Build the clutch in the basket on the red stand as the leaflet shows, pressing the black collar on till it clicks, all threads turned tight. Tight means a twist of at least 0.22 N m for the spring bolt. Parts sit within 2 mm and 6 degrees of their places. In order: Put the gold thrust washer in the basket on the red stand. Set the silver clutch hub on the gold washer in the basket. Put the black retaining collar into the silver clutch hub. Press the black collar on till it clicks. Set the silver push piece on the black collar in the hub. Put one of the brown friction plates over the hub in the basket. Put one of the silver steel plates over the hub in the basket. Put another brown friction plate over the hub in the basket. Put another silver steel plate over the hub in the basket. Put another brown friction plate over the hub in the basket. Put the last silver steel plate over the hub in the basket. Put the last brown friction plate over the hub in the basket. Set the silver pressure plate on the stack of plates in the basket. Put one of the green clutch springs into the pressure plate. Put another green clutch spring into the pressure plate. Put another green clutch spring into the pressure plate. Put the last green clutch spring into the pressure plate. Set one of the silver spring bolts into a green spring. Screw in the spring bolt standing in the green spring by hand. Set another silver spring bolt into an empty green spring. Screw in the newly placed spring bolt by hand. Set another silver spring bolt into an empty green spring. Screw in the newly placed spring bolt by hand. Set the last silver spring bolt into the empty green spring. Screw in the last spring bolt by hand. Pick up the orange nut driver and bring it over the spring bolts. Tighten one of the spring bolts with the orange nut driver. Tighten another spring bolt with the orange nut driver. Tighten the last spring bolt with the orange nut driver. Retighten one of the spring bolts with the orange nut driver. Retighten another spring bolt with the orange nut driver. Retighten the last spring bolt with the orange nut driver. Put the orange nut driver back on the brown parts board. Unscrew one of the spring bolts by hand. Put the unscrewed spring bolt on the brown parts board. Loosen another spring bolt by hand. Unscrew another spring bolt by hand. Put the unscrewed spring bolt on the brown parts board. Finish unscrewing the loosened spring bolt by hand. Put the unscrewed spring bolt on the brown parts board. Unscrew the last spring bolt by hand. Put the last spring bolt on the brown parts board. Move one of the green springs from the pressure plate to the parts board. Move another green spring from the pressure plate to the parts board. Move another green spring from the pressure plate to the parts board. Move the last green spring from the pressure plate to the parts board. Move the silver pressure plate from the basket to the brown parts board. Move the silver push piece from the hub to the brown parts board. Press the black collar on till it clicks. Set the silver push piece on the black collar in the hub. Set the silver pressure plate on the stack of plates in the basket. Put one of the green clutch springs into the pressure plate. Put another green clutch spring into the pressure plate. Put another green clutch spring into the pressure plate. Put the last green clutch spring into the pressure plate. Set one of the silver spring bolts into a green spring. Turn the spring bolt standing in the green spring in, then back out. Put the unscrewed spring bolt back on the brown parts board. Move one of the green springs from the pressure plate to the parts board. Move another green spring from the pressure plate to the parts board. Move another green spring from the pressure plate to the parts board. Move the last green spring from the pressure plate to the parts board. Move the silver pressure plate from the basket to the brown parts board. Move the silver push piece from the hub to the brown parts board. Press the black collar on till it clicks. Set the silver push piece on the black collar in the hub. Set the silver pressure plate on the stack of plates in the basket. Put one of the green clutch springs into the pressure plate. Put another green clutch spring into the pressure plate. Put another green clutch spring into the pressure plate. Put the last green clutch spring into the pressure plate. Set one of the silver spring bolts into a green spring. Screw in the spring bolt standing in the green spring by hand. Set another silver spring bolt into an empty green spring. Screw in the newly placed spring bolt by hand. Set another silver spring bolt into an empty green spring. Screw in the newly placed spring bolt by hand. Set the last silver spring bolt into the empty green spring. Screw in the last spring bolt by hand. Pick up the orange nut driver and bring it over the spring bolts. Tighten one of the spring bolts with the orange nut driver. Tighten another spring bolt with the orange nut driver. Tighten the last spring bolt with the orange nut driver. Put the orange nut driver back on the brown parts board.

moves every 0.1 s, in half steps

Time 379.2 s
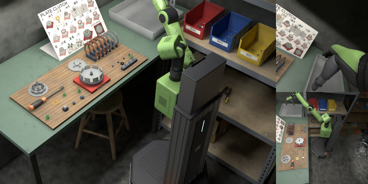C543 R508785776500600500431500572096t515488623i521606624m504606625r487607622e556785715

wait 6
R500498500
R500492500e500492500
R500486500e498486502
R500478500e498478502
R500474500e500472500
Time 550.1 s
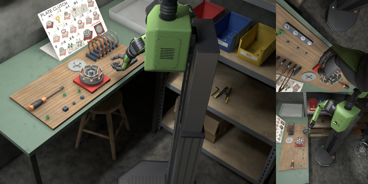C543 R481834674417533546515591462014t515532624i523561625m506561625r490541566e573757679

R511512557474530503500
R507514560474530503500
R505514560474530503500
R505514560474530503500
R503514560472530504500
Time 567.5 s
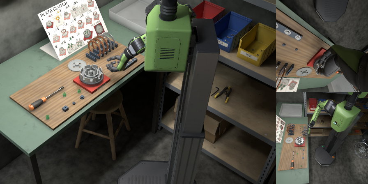C543 R475831668414529542500583444013t515533624i524561626m506561625r490541566e573759678

R486506537466516506500
R486506537466516504500
R486504537466516504500
R484504537466516504500
R484502537466516502500
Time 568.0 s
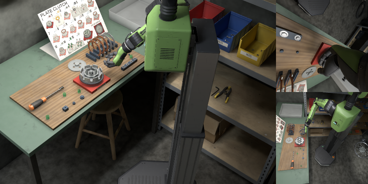C543 R471833678419539543488562422013t515533624i524561626m506561625r490541566e565750688

R484500537466514502500
R484498537466514502500
R484498537464516502500
R484494539464516502500
R486492539466514502500
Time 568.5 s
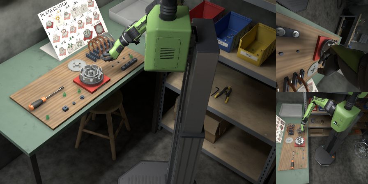C543 R467833688424551539476534409013t515533624i524561626m506561625r490541566e558745692

R486490539466514500500
R488490539466514500500
R488488543466514500500
R488486543466514500500
R490484541468514500500
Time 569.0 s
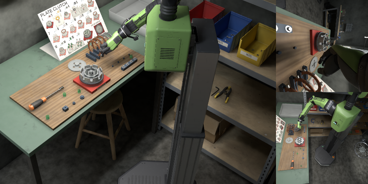C543 R464830698428563531465506407013t515533624i524561626m506561625r490541566e554744694

R490484539472514502500
R494486530480512501500
R495490518486508501500
R498496508
hold
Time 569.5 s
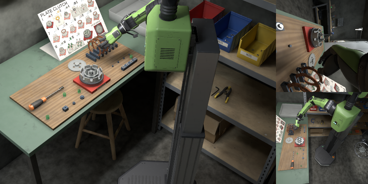C543 R463828703430566527458493409013t515533624i524561626m506561625r490541566e552744694

hold
hold
hold
R496502500502504500500
R492506502504510498500
R490508503506512498500
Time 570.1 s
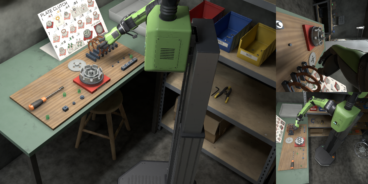C543 R462829704432567531455495411013t515533624i524561626m506561625r490541566e552745694

R490508503506514496500
R490510505508514496500
R490508505506514496500
R490508505504514496500
R492508504504514498500
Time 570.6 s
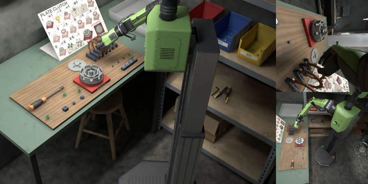C543 R460831706439567542444501417013t515533624i524561626m506561625r490541566e553747693

R492508504502514500500
R492506504500512502500
R492506502498512502500
R494508504498510502500
R494508502498510502500
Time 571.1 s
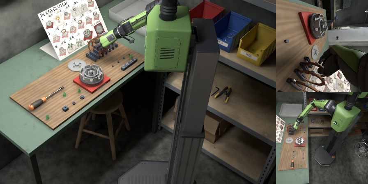C543 R458833707443567548436499424013t515533624i524561626m506561625r490541566e554751691

R494506502498508502500
R496502500498506502500
hold
hold
Rt500504500i500494500m500495500
Rt500505500
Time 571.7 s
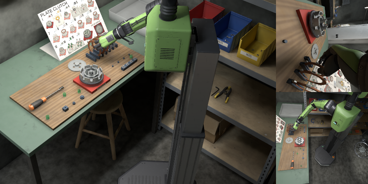C543 R458834707444567549433498426012t515533624i524560626m506560626r490541566e554754690

Rt500505500i500493500m500494500
Rt500505500i499494500m500494500
Rt500504500m500494500
Rt500501499m500499499
Rt501509496i499494497m500497497r500500499
